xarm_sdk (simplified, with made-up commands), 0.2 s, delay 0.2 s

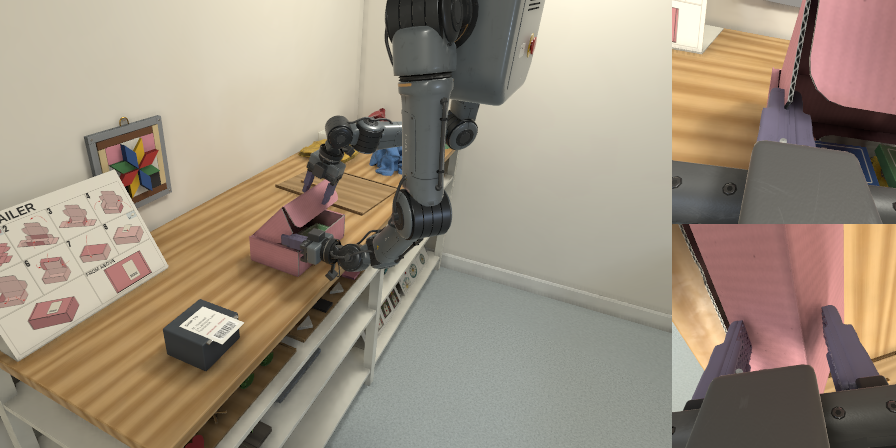R 406 -38 1019, 32 0 -95, 95 0 32, 60. L 401 123 945, 100 0 -5, 0 -100 0, 2. Base. Camera -234 1028 1586, 42 -78 -47, -87 -49 3
right.set_servo_cartesian([406.0, -37.6, 1018.7, 161.2, -0.1, 90.2])
right.set_gripper_position(541)
left.set_servo_cartesian([401.1, 123.0, 944.6, -178.8, -87.2, -1.2])
left.set_gripper_position(15)
base.move(0.0, 0.0, 0.0)

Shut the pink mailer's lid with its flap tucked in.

right.set_servo_cartesian([445.2, -38.7, 1015.1, 152.7, 0.1, 90.3])
right.set_gripper_position(540)
left.set_servo_cartesian([401.1, 122.7, 944.7, -180.4, -86.8, 0.7])
left.set_gripper_position(0)
base.move(0.1, -0.1, 0.0)
